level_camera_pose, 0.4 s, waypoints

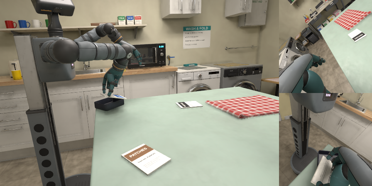R -168 197 812, -23 95 -21, -47 8 88, 44, tips 16 9 122, 15 90 119, 6 45 63, -10 43 56, -22 42 51. L -57 79 1028, 0 100 0, -98 0 -22, 96, tips 15 12 123, 21 -106 124, 4 -106 125, -13 -107 122, -28 -104 102. Camera 1149, -1 24 97, 100 6 0
R458549453477595479453508588044t500500500i500500500m500500500r500500500l500500500 L486520507500600500402500478096t500500500i500500500m500500500r500500500l500500500

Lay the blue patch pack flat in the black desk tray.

R451549465479593470424504565028t499514497i502480498r500499500l501499501
